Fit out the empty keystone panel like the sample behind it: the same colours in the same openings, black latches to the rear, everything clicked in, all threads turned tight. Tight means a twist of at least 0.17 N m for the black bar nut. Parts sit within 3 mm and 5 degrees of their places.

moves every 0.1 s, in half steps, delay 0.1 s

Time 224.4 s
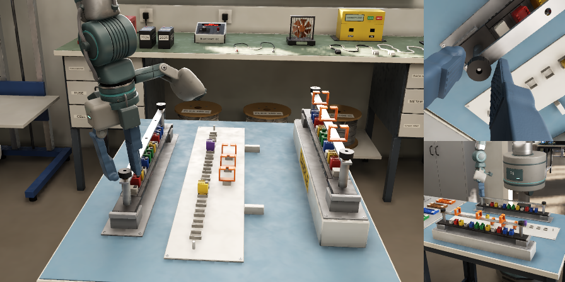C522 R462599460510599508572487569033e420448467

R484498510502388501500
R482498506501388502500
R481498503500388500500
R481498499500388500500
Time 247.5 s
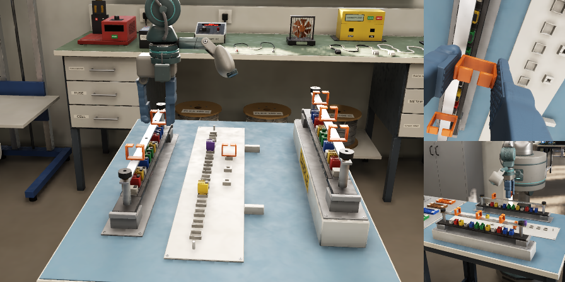C522 R470593510501600500600499494037e423446504

R480516497
hold
hold
R498502498
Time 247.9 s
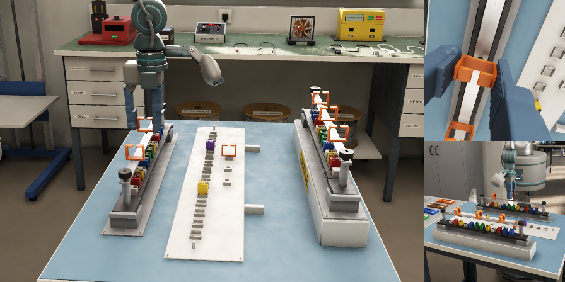C522 R466596510501600500600499494037e424447504

R500510498
R500512498
R498510498
R498506498
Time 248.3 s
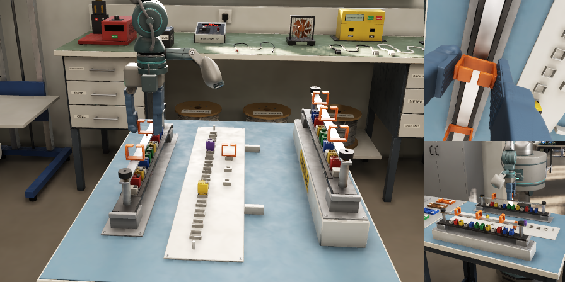C522 R467599510501600500600499494037e425449504

R498504498
hold
hold
hold
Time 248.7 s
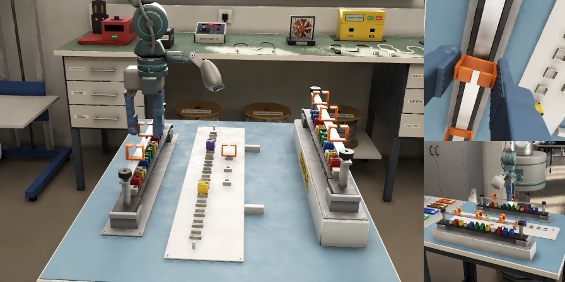C522 R467600509501600500600499494037e426449504

hold
R498506498
R498514498
R498516498
R500518500
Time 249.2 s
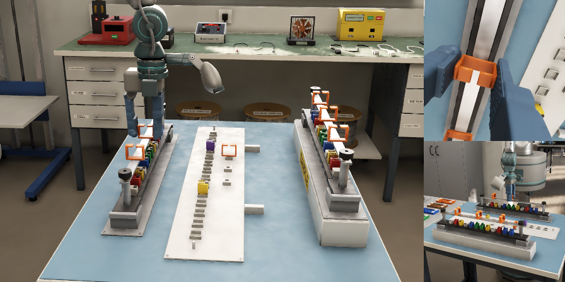C522 R467601509501600500600499494037e426450504

R500520500
R500522500
hold
hold
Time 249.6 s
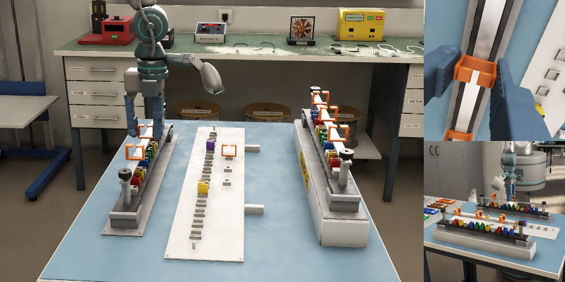C522 R467601509500600500600500494038e427451504

R498520500
hold
hold
R500508500
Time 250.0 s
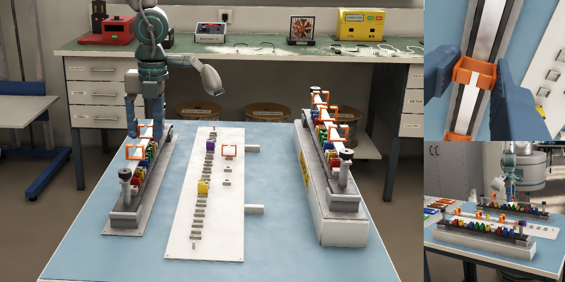C522 R467602509500600500600500494037e427451504

R500502500
R500496500
R500492500500500498512
R500494500
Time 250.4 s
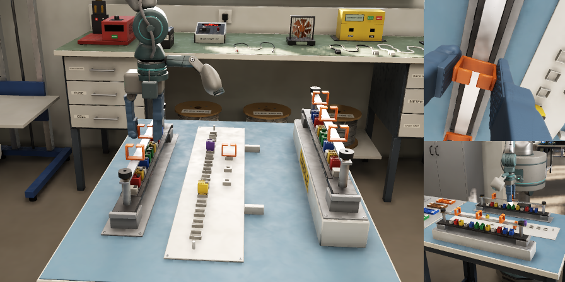C522 R467601509500600500600500494040e426451504

R496498498
R494500498
hold
hold
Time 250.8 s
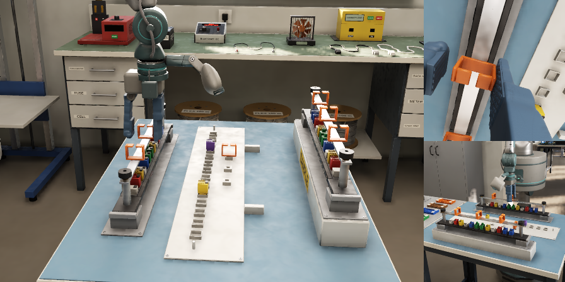C522 R467601509501600500600499494049e426451504

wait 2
R500496498
R502490498
R502472498
R502450500
R517430509
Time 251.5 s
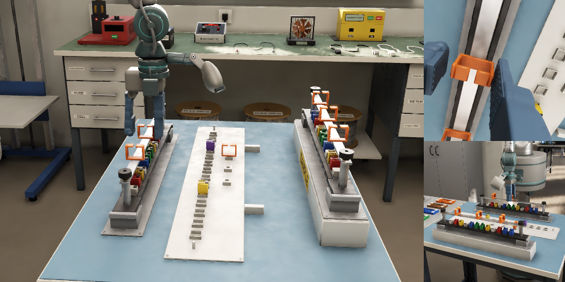C522 R468596509501600500600499494049e424447504

R537422518
R562436529
R580456533
R590476539
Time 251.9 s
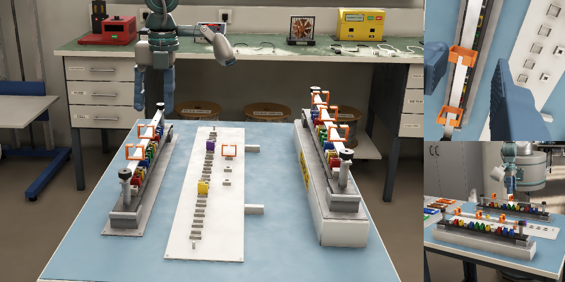C522 R477584514501600500600499494049e421444506

R592486541
R590496541500500498500
R590504541
R586522540
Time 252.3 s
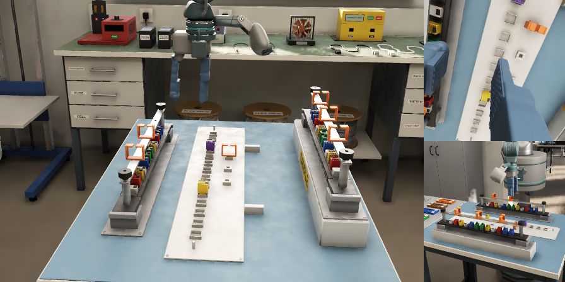C522 R497582523500600500600500494049e428456510

R578544534
R561568525
R545584518
R527586511
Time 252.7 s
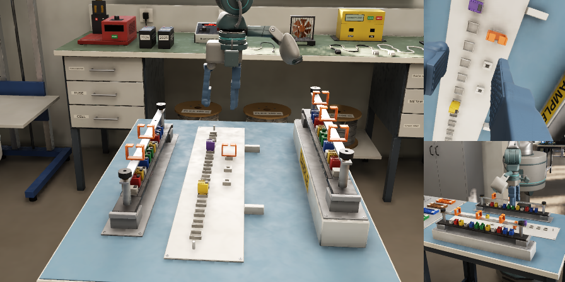C522 R513593530500600499600500494049e437477514

R512580505
R502564502
R498546500
R498520500
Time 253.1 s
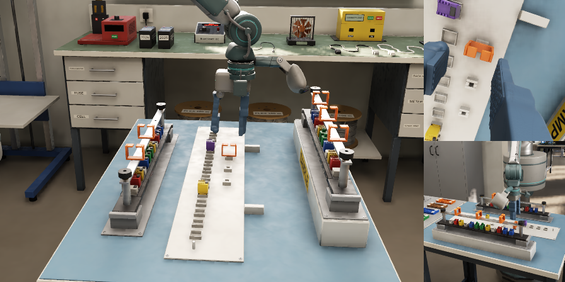C522 R516609532500600500600500494049e440490515

R498504498
R498496498
hold
R496502498
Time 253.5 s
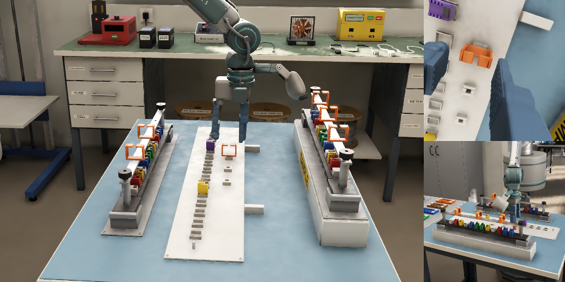C522 R516611532501600500600499494049e440490515

R496522498
R494544498
R494546498
R496530500
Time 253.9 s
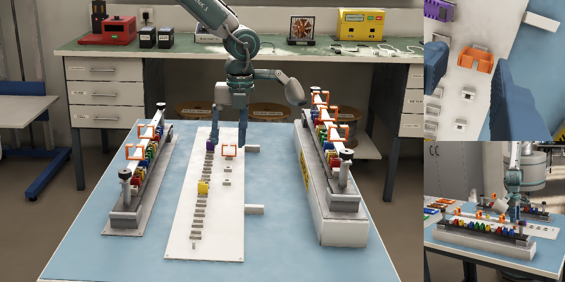C522 R516618532501600500600499494049e441496515

R494514500
R494506498
R494502498
hold
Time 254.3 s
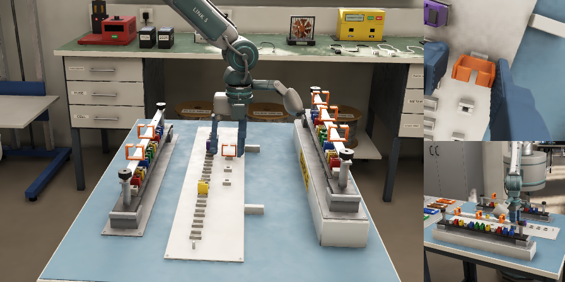C522 R515621532501600500600499494049e441498515

hold
R498496498500500500460
R498496498500500500460
R496496498500500500460
